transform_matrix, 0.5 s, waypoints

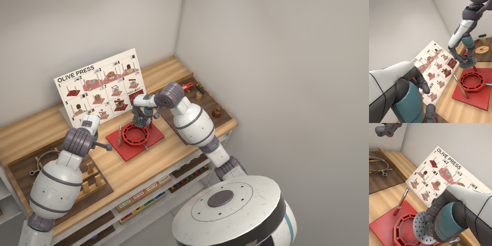R 679 -239 180, -1 0 -100, 94 35 -1, 0, tips 21 48 153, 34 71 155, 9 65 154. L 655 14 260, 15 -10 -98, -80 57 -18, 14, tips 24 -34 134, 26 -83 135, 8 -54 93. Base. Camera -51 316 1430, 39 -45 -80, -60 -79 15
right matrix: -0.347 0.938 -0.013 0.679 0.938 0.347 -0.004 -0.239 0.001 -0.014 -1.000 0.180; gripper: 0.000; thumb: 0.021 0.048 0.153; index: 0.034 0.071 0.155; middle: 0.009 0.065 0.154
left matrix: -0.576 -0.804 0.151 0.655 -0.818 0.567 -0.098 0.014 -0.006 -0.180 -0.984 0.260; gripper: 0.014; thumb: 0.024 -0.034 0.134; index: 0.026 -0.083 0.135; middle: 0.008 -0.054 0.093
base: 0.000 0.000 0.000

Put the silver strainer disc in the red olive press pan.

right matrix: -0.347 0.938 -0.006 0.693 0.938 0.347 -0.001 -0.221 0.001 -0.006 -1.000 0.079; thumb: 0.024 0.058 0.150; index: 0.032 0.063 0.152; middle: 0.009 0.064 0.153
left matrix: -0.576 -0.803 0.151 0.654 -0.817 0.567 -0.099 0.014 -0.006 -0.180 -0.984 0.260; gripper: 0.015; index: 0.025 -0.083 0.135; middle: 0.009 -0.055 0.093
